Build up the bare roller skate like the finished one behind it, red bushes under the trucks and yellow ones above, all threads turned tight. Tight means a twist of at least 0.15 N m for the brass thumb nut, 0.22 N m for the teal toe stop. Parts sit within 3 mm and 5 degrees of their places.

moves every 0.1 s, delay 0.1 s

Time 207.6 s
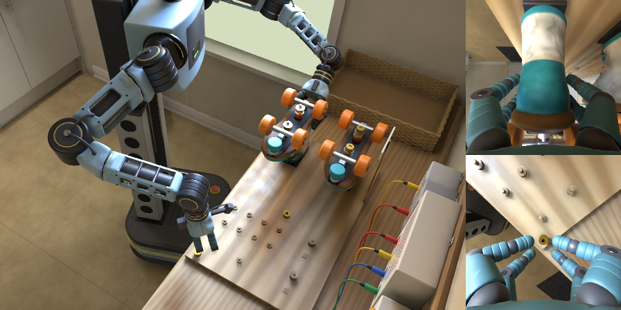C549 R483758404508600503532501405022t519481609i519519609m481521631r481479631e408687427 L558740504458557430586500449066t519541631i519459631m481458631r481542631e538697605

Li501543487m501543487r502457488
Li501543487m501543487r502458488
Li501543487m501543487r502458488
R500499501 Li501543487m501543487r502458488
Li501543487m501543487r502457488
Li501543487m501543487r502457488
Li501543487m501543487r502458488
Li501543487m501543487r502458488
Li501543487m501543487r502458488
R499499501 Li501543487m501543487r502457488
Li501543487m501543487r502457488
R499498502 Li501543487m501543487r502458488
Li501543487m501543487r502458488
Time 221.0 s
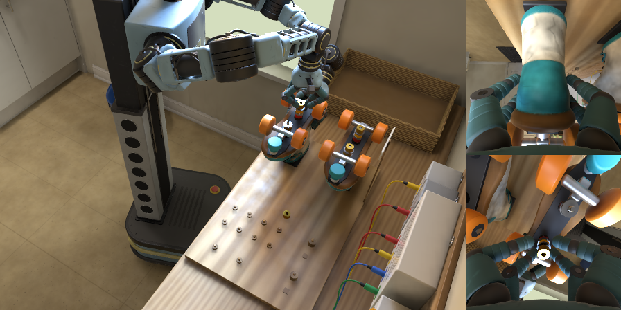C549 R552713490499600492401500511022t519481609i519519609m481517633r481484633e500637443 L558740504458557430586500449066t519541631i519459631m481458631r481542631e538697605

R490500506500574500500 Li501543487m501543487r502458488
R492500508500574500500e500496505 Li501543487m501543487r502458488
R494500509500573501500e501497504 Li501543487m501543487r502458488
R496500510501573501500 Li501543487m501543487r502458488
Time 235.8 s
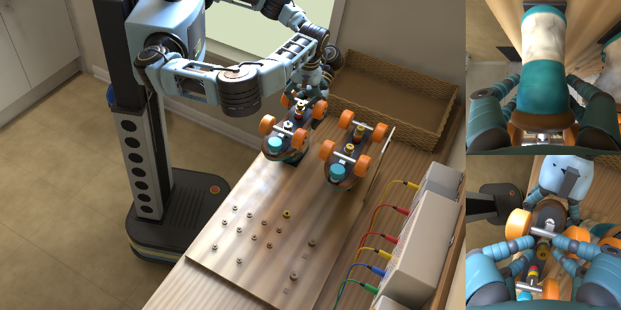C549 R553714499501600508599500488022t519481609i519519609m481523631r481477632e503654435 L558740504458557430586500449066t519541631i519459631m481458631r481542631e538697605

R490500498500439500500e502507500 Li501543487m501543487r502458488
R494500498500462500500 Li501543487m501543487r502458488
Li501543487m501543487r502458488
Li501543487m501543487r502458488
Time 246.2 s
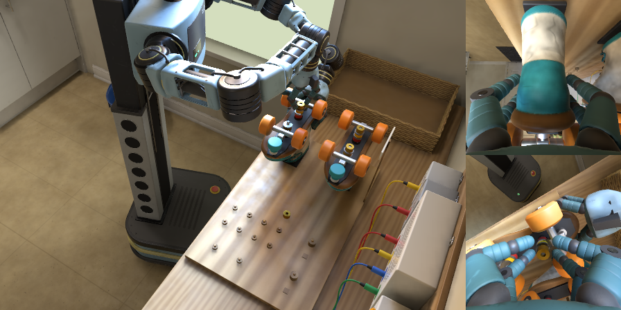C549 R550714498496600508586499552022t519481609i519519609m481521631r481480632e504657435 L558740504458557430586500449066t519541631i519459631m481458631r481542631e538697605

Rm500496501r500504501 Li501543487m501543487r502458488
Rm500496500r500505500 Li501543487m501543487r502458488
Rm500495500r500506500 Li501543487m501543487r502458488
Rm500494499r500506499 Li501543487m501543487r502458488
R499499501r500506499 Li501543487m501543487r502458488
Rm500494499 Li501543487m501543487r502458488
Li501543487m501543487r502458488
Li501543487m501543487r502458488
Rr500507498 Li501543487m501543487r502458488
Li501543487m501543487r502458488
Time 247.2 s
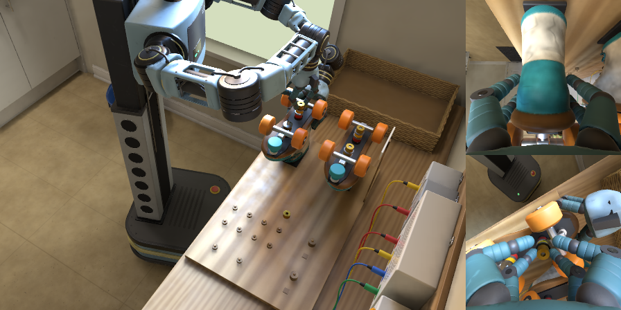C549 R550714498496600507586499551022t519481609i519519609m481516633r481483633e504657435 L558740504458557430586500449066t519541631i519459631m481458631r481542631e538697605

Li501543487m501543487r502458488
Li501543487m501543487r502458488
R500500501500512500500 Li501543487m501543487r502458488
R504500502500535500500 Li501543487m501543487r502458488
R507500502500557500500 Li501543487m501543487r502458488
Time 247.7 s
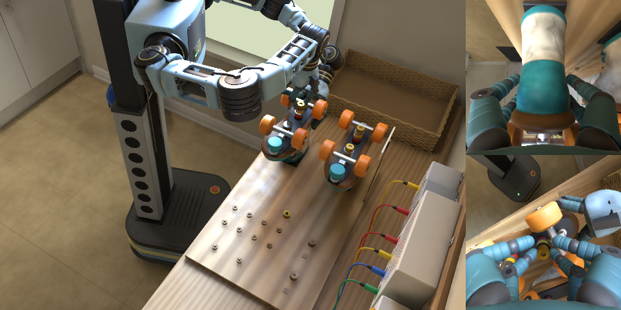C549 R550714498496600508587499549022t519481609i519519609m481516633r481483633e504657435 L558740504458557430586500449066t519541631i519459631m481458631r481542631e538697605

R509500501500570500500e499490503 Li501543487m501543487r502458488
R510500499500573500500 Li501543487m501543487r502458488
R509499497500574500500 Li501543487m501543487r502458488
R508499495500574500500 Li501543487m501543487r502458488
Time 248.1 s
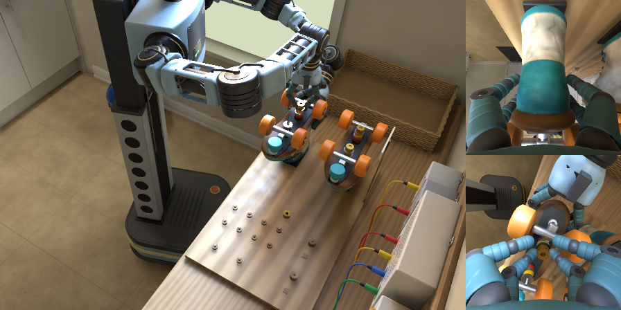C549 R553714499502600508598500480022t519481609i519519609m481516633r481483633e504654435 L558740504458557430586500449066t519541631i519459631m481458631r481542631e538697605

R507500493500574499500e499489504 Li501543487m501543487r502458488
R505500492500574499500e499488505 Li501543487m501543487r502458488
R503500491500574499500e498487505 Li501543487m501543487r502458488
R501500490500574500500e499489505 Li501543487m501543487r502458488
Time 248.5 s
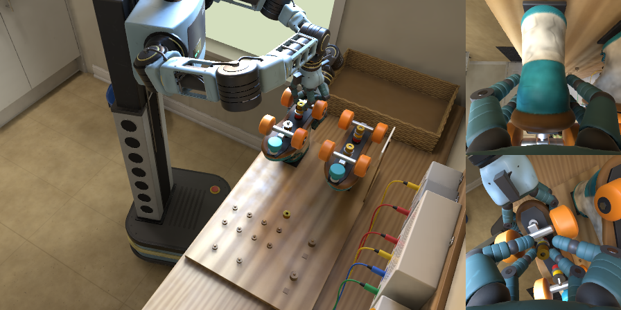C549 R556714496507600503548500413022t519481609i519519609m481516633r481483633e503650437 L558740504458557430586500449066t519541631i519459631m481458631r481542631e538697605

R499500489500574500500e499489506 Li501543487m501543487r502458488
R497500490500574500500e499489506 Li501543487m501543487r502458488
R495500491499574500500e499489506 Li501543487m501543487r502458488
R492500492499574500500e499489507 Li501543487m501543487r502458488
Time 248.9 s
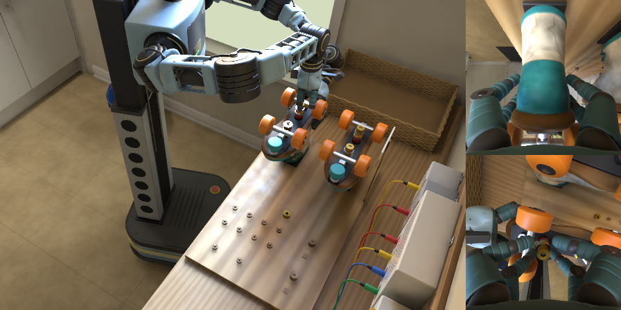C549 R557714493507600498475500403022t519481609i519519609m481516633r481483633e502646438 L558740504458557430586500449066t519541631i519459631m481458631r481542631e538697605

R491499493499574500500 Li501543487m501543487r502457488
R490500495500574499500 Li501543487m501543487r502458488
R489500498500574500500 Li501543487m501543487r502458488
R488500500500574500500e499489507 Li501543487m501543487r502457488
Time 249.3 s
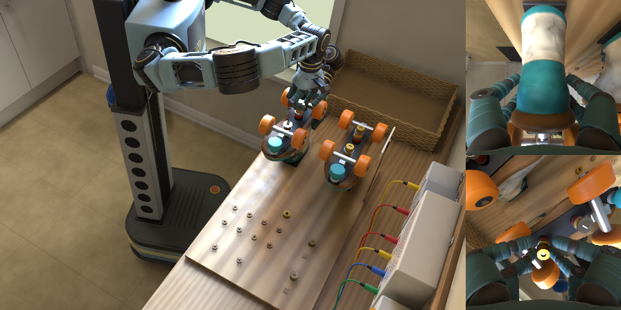C549 R554714490502600492406499466022t519481609i519519609m481516633r481484633e501643440 L558740504458557430586500449066t519541631i519459631m481458631r481542631e538697605

R488500502500574500500 Li501543487m501543487r502457488
R489500505499574500500 Li501543487m501543487r502458488
R490500507500574500500 Li501543487m501543487r502458488
R492499509500574501500e499489510 Li501543487m501543487r502458488
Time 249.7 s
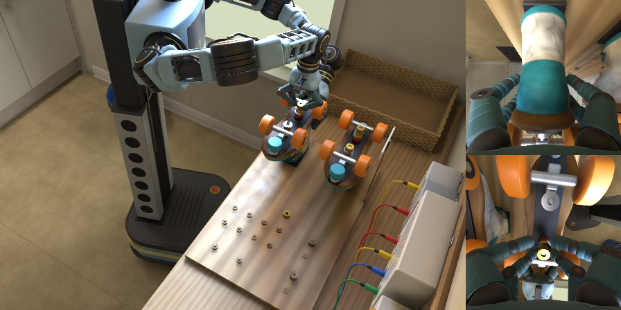C549 R550714490496600493413500550022t519481609i519519609m481517633r481484633e500639442 L558740504458557430586500449066t519541631i519459631m481458631r481542631e538697605

R494500509500574501500e498488511 Li501543487m501543487r502458488
R496499510500574501500 Li501543487m501543487r502458488
R498500511500574500500 Li501543487m501543487r502458488
R499500509500561500500 Li501543487m501543487r502458488
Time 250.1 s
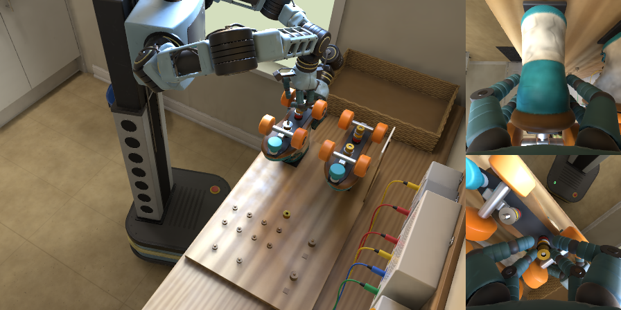C549 R548714494491600499482500598022t519481609i519519609m481516633r481484633e499634445 L558740504458557430586500449066t519541631i519459631m481458631r481542631e538697605

R500500506500538500500 Li501543487m501543487r502458488
Li501543487m501543487r502458488
Li501543487m501543487r502458488
Li501543487m501543487r502458488
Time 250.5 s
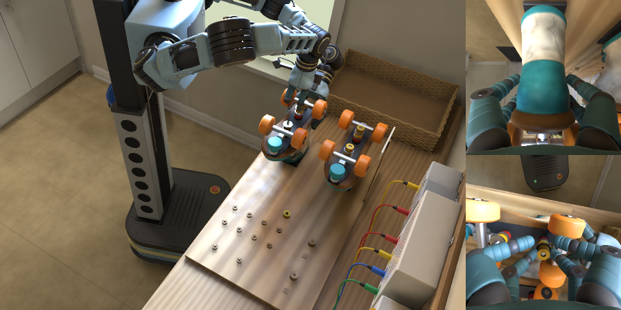C549 R548714496492600503535500594022t519481609i519519609m481516633r481484633e499632447 L558740504458557430586500449066t519541631i519459631m481458631r481542631e538697605

Li501543487m501543487r502458488
Rm500505500r500495500 Li501543487m501543487r502458488
Li501543487m501543487r502458488
Li501543487m501543487r502458488
Rm500505500r500497500 Li501543487m501543487r502458488
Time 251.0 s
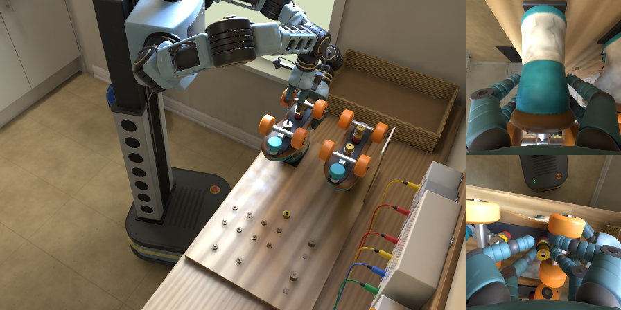C549 R548714496492600503536500593022t519481609i519519609m481518633r481481633e499632447 L558740504458557430586500449066t519541631i519459631m481458631r481542631e538697605

Rm500506500r500499500 Li501543487m501543487r502458488
Rm500506500 Li501543487m501543487r502458488
Rm500506501 Li501543487m501543487r502458488
Rm500504501r500501500 Li501543487m501543487r502458488
Rm500501501 Li501543487m501543487r502458488
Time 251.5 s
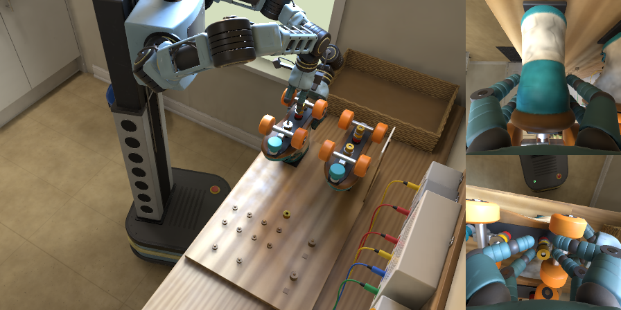C549 R548714496492600503536500593022t519481609i519519609m481521633r481479633e499632447 L558740504458557430586500449066t519541631i519459631m481458631r481542631e538697605

Rm500499501 Li501543487m501543487r502458488
Rm500497501 Li501543487m501543487r502458488
Rm500496501 Li501543487m501543487r502458488
Rm500498501 Li501543487m501543487r502458488
Rm500502499r500499499 Li501543487m501543487r502458488
R498499500m500504499r500498499 Li501543487m501543487r502458488
R498499498500488500500m500504498r500498498 Li501543487m501543487r502458488
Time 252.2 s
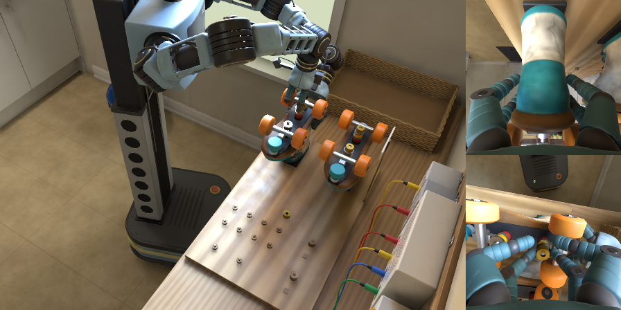C549 R548714496492600503536500593022t519481609i519519609m481518634r481479633e499632447 L558740504458557430586500449066t519541631i519459631m481458631r481542631e538697605

R498499495500465500500 Li501543487m501543487r502458488
R499500491500443500500 Li501543487m501543487r502458488
R500500489500431500500m500501499 Li501543487m501543487r502458488
R502500490500427500500 Li501543487m501543487r502458488
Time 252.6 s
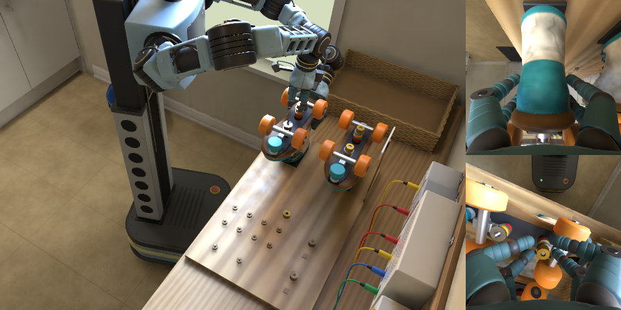C549 R548714495492600502514500599022t519481609i519519609m481522632r481478631e499634446 L558740504458557430586500449066t519541631i519459631m481458631r481542631e538697605

R504500491500426500500e504512493 Li501543487m501543487r502458488
R505500492500426500500e504511495 Li501543487m501543487r502458488
R507499494500426500500e503510495 Li501543487m501543487r502458488
R508499496500426499500e504511495 Li501543487m501543487r502458488
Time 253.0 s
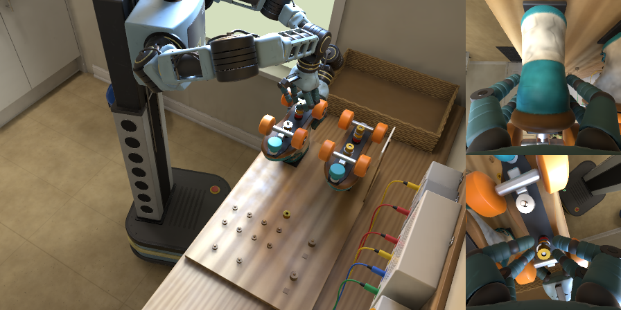C549 R550714491494600494427499569022t519481609i519519609m481522631r481477631e500638443 L558740504458557430586500449066t519541631i519459631m481458631r481542631e538697605

R509499498500426499500 Li501543487m501543487r502458488
R509500500500426499500 Li501543487m501543487r502458488
R509500502500426500500 Li501543487m501543487r502458488
R509500505500426500500 Li501543487m501543487r502458488
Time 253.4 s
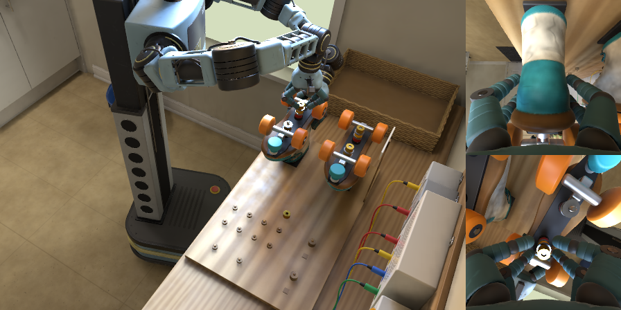C549 R553714490500600492401499489022t519481609i519519609m481522631r481477631e501642440 L558740504458557430586500449066t519541631i519459631m481458631r481542631e538697605

R508500507500426499500e503510497 Li501543487m501543487r502458488
R506499509500426499500 Li501543487m501543487r502458488
R503499510500426499500 Li501543487m501543487r502458488
R501499510500426500500 Li501543487m501543487r502458488
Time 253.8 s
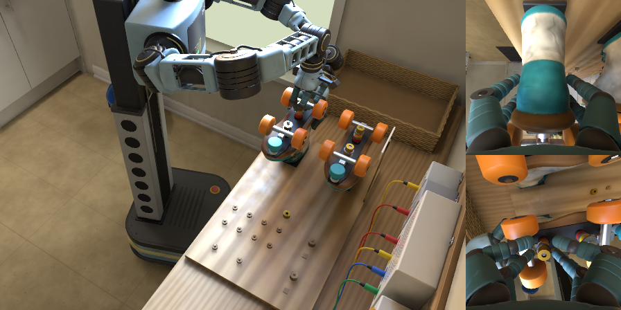C549 R556714492506600495444499417022t519481609i519519609m481522631r481477631e502646439 L558740504458557430586500449066t519541631i519459631m481458631r481542631e538697605

R499500510500426500500 Li501543487m501543487r502458488
R497500510500426500500e502511496 Li501543487m501543487r502458488
R495500510501427500500e502510497 Li501543487m501543487r502458488
R493499509501427500500 Li501543487m501543487r502458488
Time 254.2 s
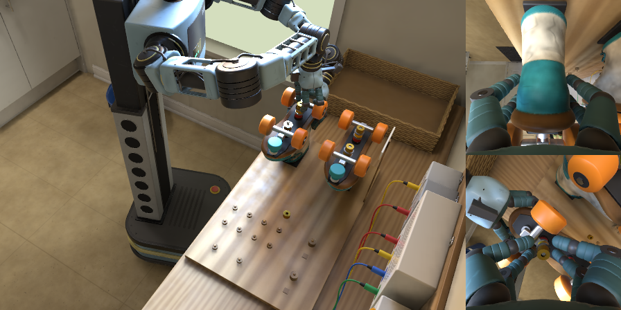C549 R557714496508600501527499404022t519481609i519519609m481522631r481477631e503650437 L558740504458557430586500449066t519541631i519459631m481458631r481542631e538697605

R492499508501426500500 Li501543487m501543487r502458488
R490499506500426500500 Li501543487m501543487r502458488
R489500504500426500500 Li501543487m501543487r502458488
R488500502500426500500e502509498 Li501543487m501543487r502458488
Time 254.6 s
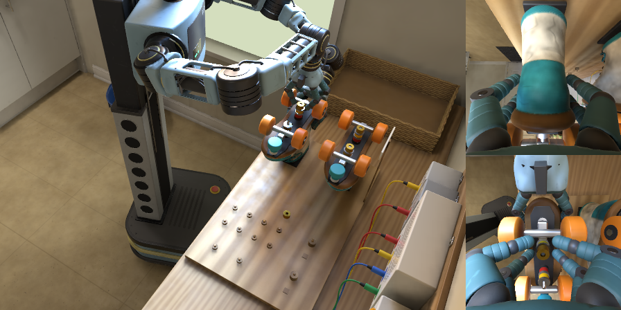C549 R555714498504600507591500458022t519481609i519519609m481522631r481477631e503654436 L558740504458557430586500449066t519541631i519459631m481458631r481542631e538697605

R488500499500426500500e502508499 Li501543487m501543487r502458488
R490499498500439500500e501505499 Li501543487m501543487r502458488
R493500498500462500500 Li501543487m501543487r502458488
Li501543487m501543487r502458488
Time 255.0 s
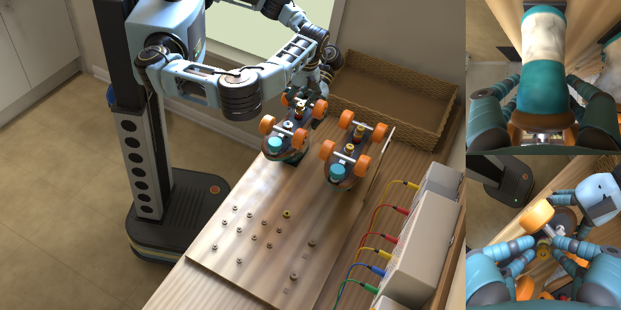C549 R551714499498600508595499531022t519481609i519519609m481522631r481477631e504657435 L558740504458557430586500449066t519541631i519459631m481458631r481542631e538697605

Li501543487m501543487r502458488
Li501543487m501543487r502458488
R499499501500500500500 Li501543487m501543487r502458488
Rm500492500r500509500 Li501543487m501543487r502458488
Rm500480493r500520493 Li501543487m501543487r502458488
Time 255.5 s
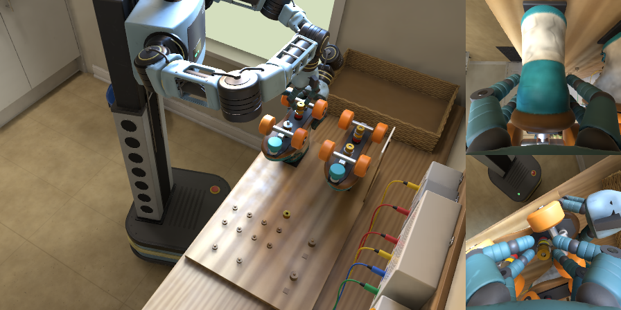C549 R550714498496600507585500552022t519481609i519519609m481522631r481477631e504657435 L558740504458557430586500449066t519541631i519459631m481458631r481542631e538697605

Rm500480493r500520493 Li501543487m501543487r502458488
Rm500481492r500519492 Li501543487m501543487r502458488
Rm500481491r500519491 Li501543487m501543487r502458488
R499499500 Li501543487m501543487r502458488
Li501543487m501543487r502458488
Li501543487m501543487r502458488
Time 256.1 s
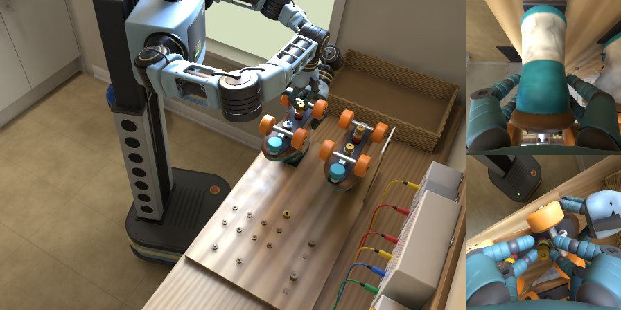C549 R550714498496600507585500552022t519481609i519519609m481515630r481484630e504657435 L558740504458557430586500449066t519541631i519459631m481458631r481542631e538697605

Li501543487m501543487r502458488
Li501543487m501543487r502458488
Li501543487m501543487r502458488
Li501543487m501543487r502458488
Li501543487m501543487r502458488
Li501543487m501543487r502458488
Li501543487m501543487r502458488
R501499501500512500500 Li501543487m501543487r502458488
R504499502500534500500 Li501543487m501543487r502458488
R507499502500555500500 Li501543487m501543487r502458488
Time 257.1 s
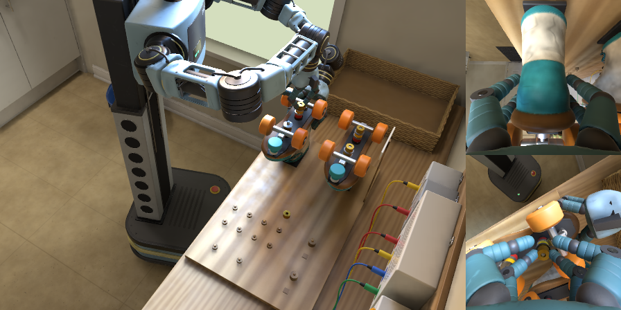C549 R550714498496600507586500552022t519481609i519519609m481515630r481484630e504657435 L558740504458557430586500449066t519541631i519459631m481458631r481542631e538697605

R509499501500567500500e499492502 Li501543487m501543487r502457488
R509499500500570500500e499489503 Li501543487m501543487r502457488
R509499498500571500500e499488504 Li501543487m501543487r502457488
R508499496500571500500e499489504 Li501543487m501543487r502458488
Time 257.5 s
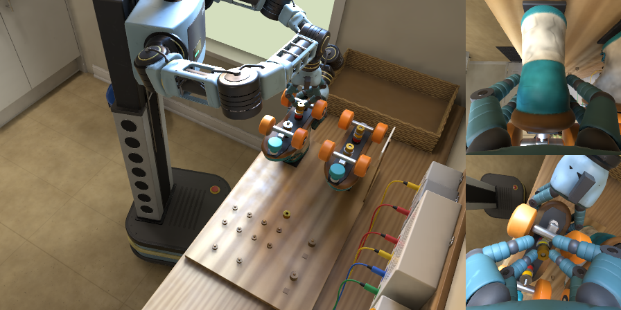C549 R553714499501600508599500483022t519481609i519519609m481515630r481484630e504655435 L558740504458557430586500449066t519541631i519459631m481458631r481542631e538697605

R507499494500571499500e499489504 Li501543487m501543487r502458488
R505499492499571499500e499490504 Li501543487m501543487r502458488
R503499491499571500500e499489505 Li501543487m501543487r502458488
R501499491500571500500e499490505 Li501543487m501543487r502458488
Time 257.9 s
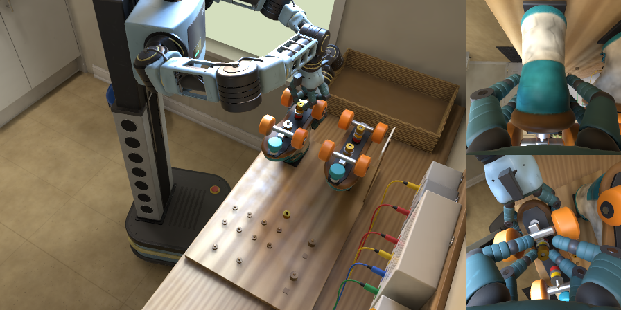C549 R556714497507600504554500416022t519481609i519519609m481515630r481484630e503651436 L558740504458557430586500449066t519541631i519459631m481458631r481542631e538697605

R500499490500571500500e499489505 Li501543487m501543487r502458488
R498499490500571500500e499489506 Li501543487m501543487r502458488
R495499491499571500500 Li501543487m501543487r502458488
R493499492499571500500 Li501543487m501543487r502458488
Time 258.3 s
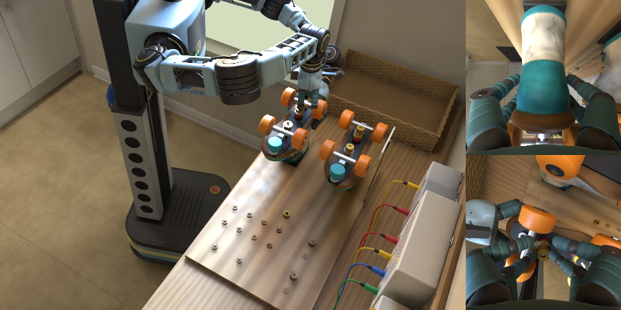C549 R557715493508600498474500403022t519481609i519519609m481515630r481484630e502647438 L558740504458557430586500449066t519541631i519459631m481458631r481542631e538697605

R492499493499571500500 Li501543487m501543487r502458488
R491499495500571500500 Li501543487m501543487r502458488
R490499497500571500500e499489507 Li501543487m501543487r502458488
R489499499500571500500 Li501543487m501543487r502458488
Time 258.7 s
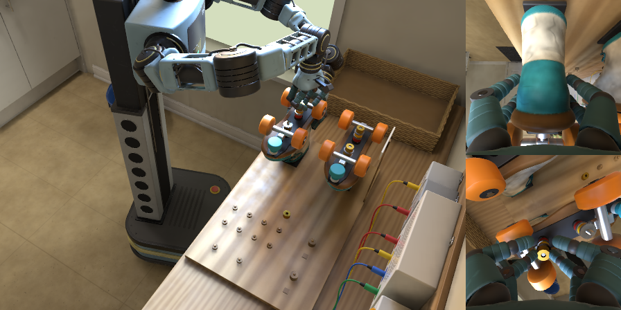C549 R555715490503600493411500454022t519481609i519519609m481516630r481485630e502644439 L558740504458557430586500449066t519541631i519459631m481458631r481542631e538697605

R489499501500571500500 Li501543487m501543487r502458488
R489499503500571500500 Li501543487m501543487r502458488
R490499505500571500500 Li501543487m501543487r502458488
R492499505500559500500e499491507 Li501543487m501543487r502458488
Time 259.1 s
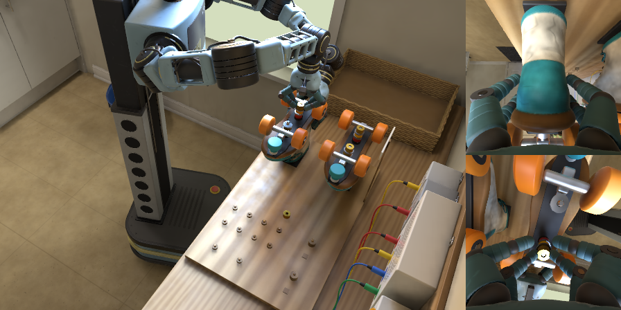C549 R551715490497600493406500534022t519481609i519519609m481516630r481485630e501640441 L558740504458557430586500449066t519541631i519459631m481458631r481542631e538697605

R495499504500537501500 Li501543487m501543487r502458488
Li501543487m501543487r502457488
R498499501 Li501543487m501543487r502457488
R498499500500501500500 Li501543487m501543487r502458488
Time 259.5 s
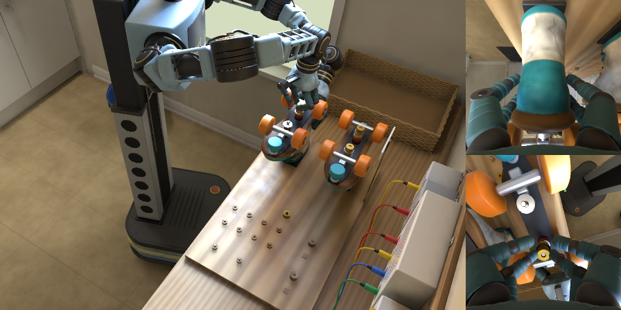C549 R549715491493600495435499576022t519481609i519519609m481516630r481485630e500638443 L558740504458557430586500448066t519541631i519459631m481458631r481542631e538697605

Li501543487m501543487r502458488
R499499500 Li501543487m501543487r502458488
Li501543487m501543487r502458488
R499499501500502500500 Li501543487m501543487r502458488
R498499502500510500500 Li501543487m501543487r502458488
R498499503500518499500 Li501543487m501543487r502458488
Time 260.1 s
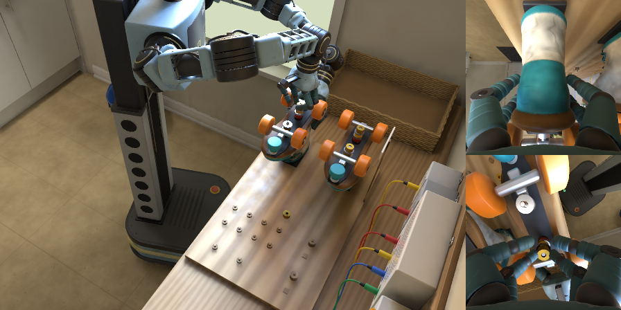C549 R549715491493600495436499577022t519481609i519519609m481516630r481485630e500638443 L558740504458557430586500448066t519541631i519459631m481458631r481542631e538697605

R498499502500518499500 Li501543487m501543487r502458488
Li501543487m501543487r502458488
Li501543487m501543487r502458488
Li501543487m501543487r502458488
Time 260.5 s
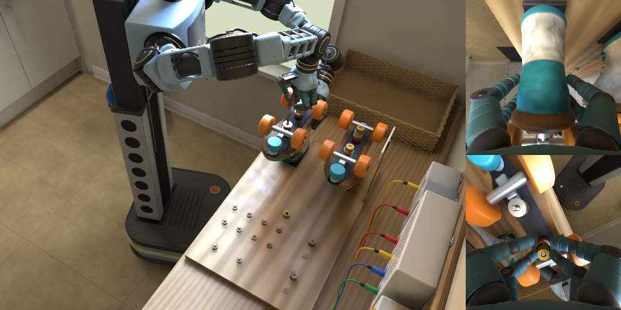C549 R549715492493600496450500586022t519481609i519519609m481516630r481485630e500637443 L558740504458557430586500448066t519541631i519459631m481458631r481542631e538697605

Li501543487m501543487r502458488
Li501543487m501543487r502458488
Rm500509500r500489500 Li501543487m501543487r502458488
Rm500512499r500489499 Li501543487m501543487r502458488
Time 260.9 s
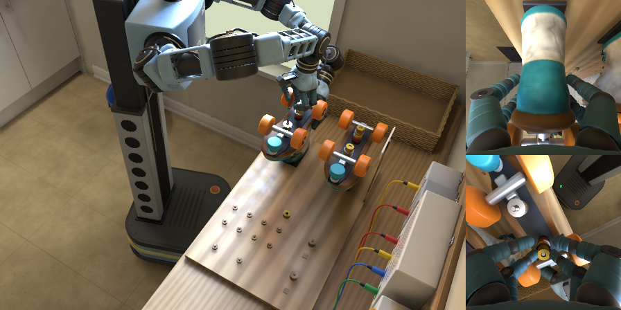C549 R549715492493600496450500587022t519481609i519519609m481516630r481485630e500637443 L558740504458557430586500448066t519541631i519459631m481458631r481542631e538697605

Li501543487m501543487r502458488
Rm500507500r500493500 Li501543487m501543487r502458488
Rm500499501r500500501 Li501543487m501543487r502458488
Rm500496501r500502501 Li501543487m501543487r502458488
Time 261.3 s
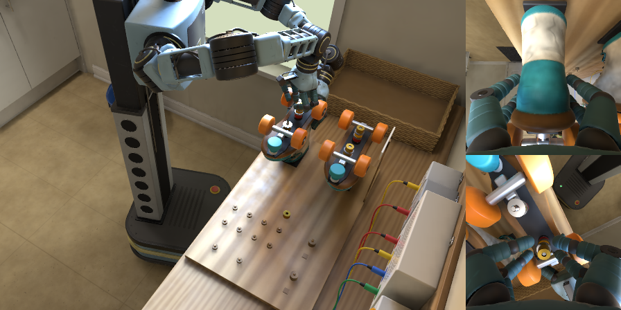C549 R549714492493600496451500587022t519481609i519519609m481527630r481474629e500637443 L558740504458557430586500449066t519541631i519459631m481458631r481542631e538697605

Rm500496501r500503501 Li501543487m501543487r502458488
Rr500502501 Li501543487m501543487r502458488
Li501543487m501543487r502458488
Rr500501501 Li501543487m501543487r502458488
Li501543487m501543487r502458488
Li501543487m501543487r502458488
Li501543487m501543487r502458488
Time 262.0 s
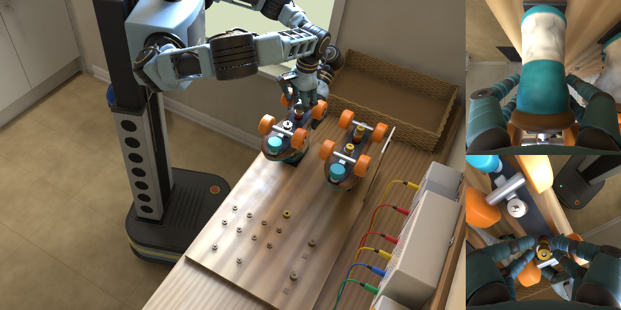C549 R549714492493600496451500587022t519481609i519519609m481523631r481477631e500637443 L558740504458557430586500449066t519541631i519459631m481458631r481542631e538697605

Li501543487m501543487r502458488
R498499501 Li501543487m501543487r502458488
R498494501 Li501543487m501543487r502458488
R498488499 Li501543487m501543487r502458488
R498475491 Li501543487m501543487r502458488
R497464480 Li501543487m501543487r502458488
R495462459 Li501543487m501543487r502458488
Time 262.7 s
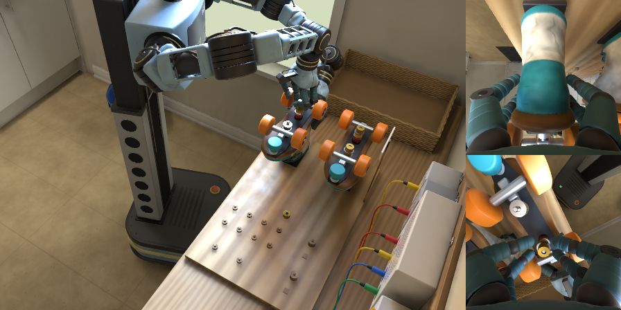C549 R548711491493600496451500587022t519481609i519519609m481523631r481477631e499636442 L558740504458557430586500449066t519541631i519459631m481458631r481542631e538697605

R492470439500499501500 Li501543487m501543487r502458488
R490486425500495501500 Li501543487m501543487r502458488
R490502421499489501500e468524458 Li501543487m501543487r502458488
R491518428499477500500 Li501543487m501543487r502458488
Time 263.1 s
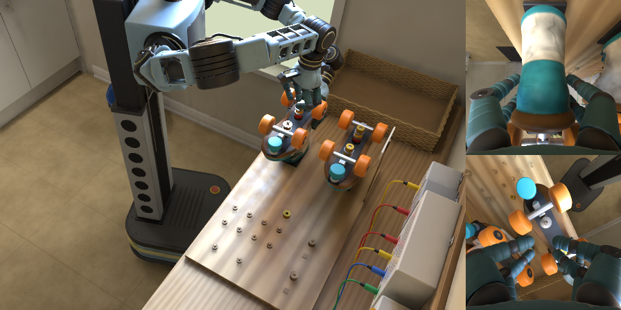C549 R547700474493600497449499586022t519481609i519519609m481523631r481477631e488636432 L558740504458557430586500449066t519541631i519459631m481458631r481542631e538697605

R492530438499464500500e478536467 Li501543487m501543487r502458488
R493539450499453500500e483537473 Li501543487m501543487r502458488
R493545459498447500500e485534478 Li501543487m501543487r502458488
R494548468498444499500 Li501543487m501543487r502458488
